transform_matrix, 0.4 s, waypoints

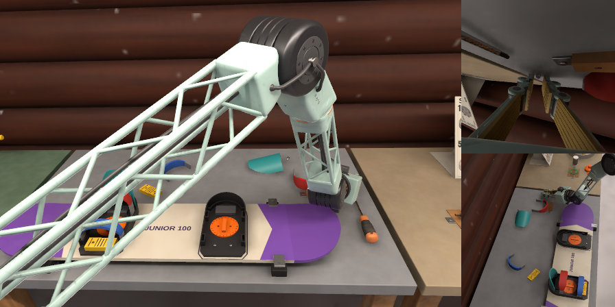R 894 -743 26, 79 -46 -41, 50 86 0, 21. Camera -93 -367 717, 86 5 -51, 4 -100 -3
matrix: -0.355 0.504 0.787 0.894 0.202 0.864 -0.462 -0.743 -0.913 -0.005 -0.409 0.026; gripper: 0.021

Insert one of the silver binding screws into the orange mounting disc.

matrix: -0.354 0.503 0.788 0.893 0.202 0.864 -0.461 -0.743 -0.913 -0.004 -0.408 0.025; gripper: 0.000
